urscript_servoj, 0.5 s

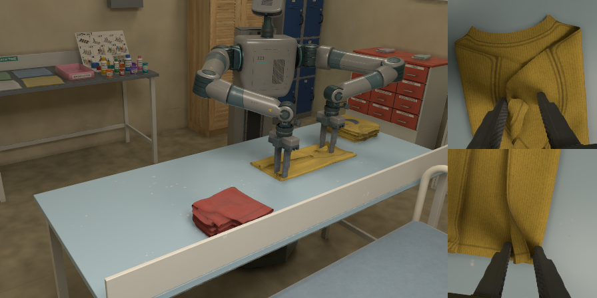R joints 88 28 -101 87 88 -78 -51, 666 -148 26, 1 0 -100, 94 34 1, 34. L joints 91 39 -107 125 -100 76 17, 481 162 29, 1 0 -100, 94 34 1, 46. Torso joints 665. Base. Camera 2082 -823 779, -88 27 -39, 28 96 3
servoj([1.5296, 0.4947, -1.7564, 1.5218, 1.5328, -1.3554, -0.8831]) # right
rq_move(187) # right
servoj([1.5857, 0.6814, -1.8668, 2.1764, -1.7400, 1.3291, 0.2884]) # left
rq_move(163) # left
set_torso([0.665])
set_base([0.000, 0.000, 0.0000])

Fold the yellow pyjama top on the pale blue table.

servoj([1.5368, 0.5290, -1.7575, 1.5950, 1.5251, -1.3632, -0.8436]) # right
servoj([1.5917, 0.6713, -1.8733, 2.2385, -1.7468, 1.3315, 0.3586]) # left
set_torso([0.667])
set_base([0.000, 0.000, 0.0001])
